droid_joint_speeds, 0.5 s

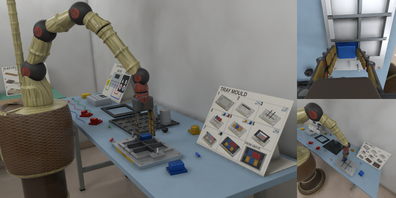R joints 42 28 33 82 1 37 42, 489 -400 865, 1 1 -100, -100 -9 -1, 62. Torso joints 252. Base. Camera -10 -1777 1376, 35 91 -23, 93 -37 -7

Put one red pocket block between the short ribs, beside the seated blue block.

[0.00, -0.06, -0.02, 0.03, 0.00, 0.05, 0.00, 0.63, 0.000, 0.000, 0.000, 0.000]
